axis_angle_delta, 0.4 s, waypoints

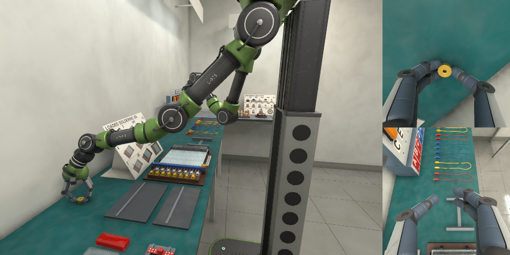R 449 -564 310, -1 -62 -78, -100 -7 7, 27, tips 0 -23 146, 12 21 146, -12 21 146. L 723 305 16, 0 0 -100, 87 49 0, 18, tips 0 17 144, 12 -18 146, -12 -18 146. Base. Camera 141 905 481, 20 -95 -24, -98 -20 0

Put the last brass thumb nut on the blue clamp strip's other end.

right position: 0.0 0.0 0.0; gripper: 2.7; index: 0.0 0.0 0.0; middle: 0.0 0.0 0.0
left position: 0.0 0.0 1.7; gripper: 0.3; thumb: 0.0 -0.8 -0.3; index: 0.0 0.7 -0.2; middle: 0.0 0.7 -0.2
base: 0.0 0.0 0.0
